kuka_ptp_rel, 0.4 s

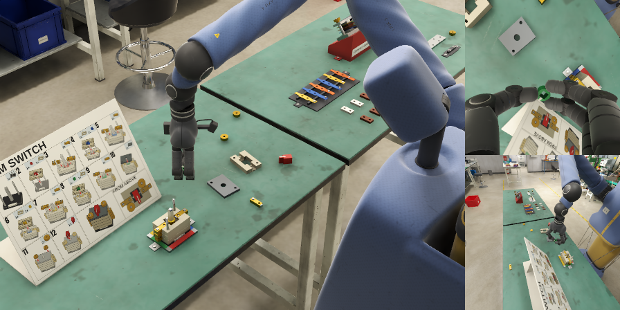R joints 127 10 -117 108 -59 28 53, 666 90 117, 0 0 -100, -70 71 0, 9, tips 0 -18 158, 15 14 160, -15 14 160. Torso joints 559. Base. Camera -404 939 1236, 57 -54 -62, -69 -72 0

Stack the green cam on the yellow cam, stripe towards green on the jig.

PTP_REL {A1 3.47, A2 -6.89, A3 -1.19, A4 0.03, A5 6.86, A6 2.29, A7 -37.61}
GRIP(0.0)
